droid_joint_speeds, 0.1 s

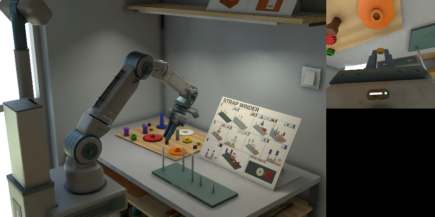R joints 1 39 9 88 5 82 18, 522 73 99, -48 12 -87, -23 -97 0, 21. Torso joints 486. Base. Camera -577 -1307 793, 59 75 -30, 79 -62 -1

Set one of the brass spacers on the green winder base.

[0.34, -0.32, -0.15, 0.29, -0.15, 0.09, -0.35, 0.85, 0.000, 0.000, 0.000, 0.00]
